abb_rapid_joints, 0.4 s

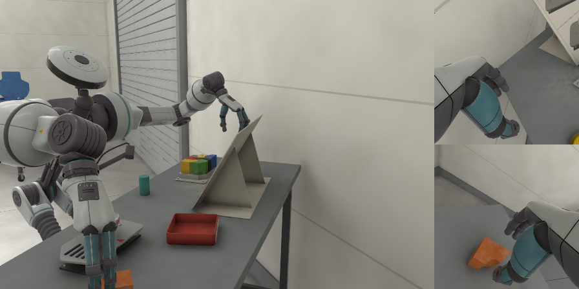R joints 144 48 -109 58 76 -65 49, 982 -565 104, 1 1 -100, 82 -57 0, 76, tips 22 9 154, 30 106 155, 6 106 155. L joints 15 81 50 122 78 -86 30, 579 522 153, 0 1 -100, -100 -10 0, 67, tips 21 -14 153, 30 -102 155, 6 -101 154. Torso joints 266. Base. Camera 1497 -943 474, -55 80 -22, 82 57 0
T_ROB_R: MoveAbsJ [144.4,48.4,-108.7,58.5,75.9,-65.1,49.2], vmax, fine, tool0;
T_ROB_R: g_MoveTo 76.5;
T_ROB_R: Set_thumb [21.7,9.4,153.6];
T_ROB_R: Set_index [29.9,106.2,154.9];
T_ROB_R: Set_middle [6.0,106.4,154.5];
T_ROB_L: MoveAbsJ [15.5,81.2,49.7,122.2,78.1,-86.4,29.9], vmax, fine, tool0;
T_ROB_L: g_MoveTo 66.7;
T_ROB_L: Set_thumb [21.3,-14.4,153.1];
T_ROB_L: Set_index [29.7,-101.5,154.8];
T_ROB_L: Set_middle [6.0,-101.3,154.2];
Set_torso [266.2];
Set_base [0.0,0.0,0.0];

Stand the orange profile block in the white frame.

T_ROB_R: MoveAbsJ [144.4,48.3,-108.6,58.3,76.1,-65.2,49.0], vmax, fine, tool0;
T_ROB_R: g_MoveTo 76.6;
T_ROB_R: Set_thumb [21.8,9.5,153.6];
T_ROB_R: Set_index [29.8,106.4,154.9];
T_ROB_R: Set_middle [6.1,106.6,154.6];
T_ROB_L: g_MoveTo 67.2;
T_ROB_L: Set_thumb [21.3,-13.9,153.1];
T_ROB_L: Set_index [29.7,-102.2,154.8];
T_ROB_L: Set_middle [6.0,-100.7,154.1];
Set_base [0.0,-0.1,0.0];
